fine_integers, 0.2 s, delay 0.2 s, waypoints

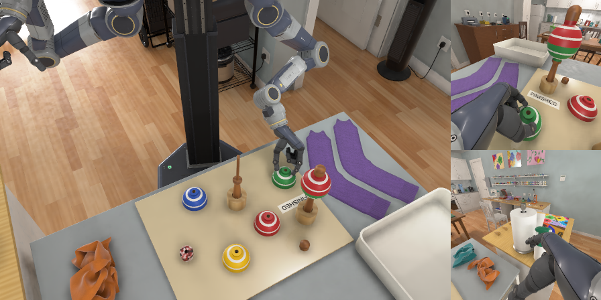R 364 -448 435, 57 29 -77, 59 -80 13, 96, tips 15 -12 123, 23 106 124, 6 106 125, -10 40 66, -21 39 59. L 447 239 58, 58 -29 -76, -44 -90 0, 23, tips 15 -21 124, 15 -73 126, 6 -44 75, -10 -40 66, -21 -39 60. Base. Camera 1140 -35 1016, -64 8 -77, 12 99 0
36395,-44784,43500,-27049,-9590,-10231,9600,1510,-1230,12299,2321,10553,12429,588,10632,12533,-1012,4026,6589,-2126,3937,5947,44695,23898,5785,27361,-6317,10116,2279,1531,-2065,12413,1503,-7333,12571,606,-4354,7470,-985,-4025,6575,-2147,-3856,5958,0,0,0

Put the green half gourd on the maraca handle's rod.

36427,-44806,43512,-27053,-9594,-10240,9600,1492,-1200,12307,2261,10564,12424,545,10632,12533,-947,3974,6658,-2097,3946,5938,44718,23949,5823,27361,-6324,10111,1410,1538,-2643,12414,1509,-6575,12528,604,-4382,7428,-988,-4033,6556,-2133,-3889,6085,1,-9,-10
